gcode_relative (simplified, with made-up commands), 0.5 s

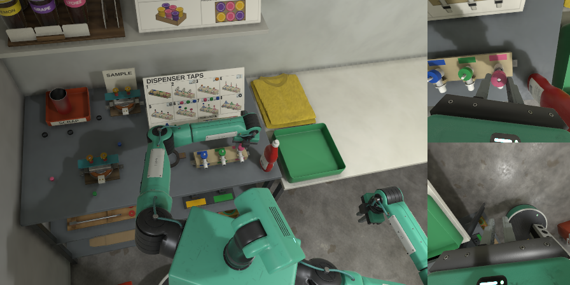R 451 -479 167, -1 1 -100, -95 -30 0, 17. L 652 62 106, 8 4 -100, 25 -97 -2, 33. Base. Camera -205 86 1453, 53 6 -85, 28 -96 10

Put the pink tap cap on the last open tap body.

T2 G91 G1 X1.7 Y0.8 Z-12.0 A0.2 B-0.1 C0.0 S28.2
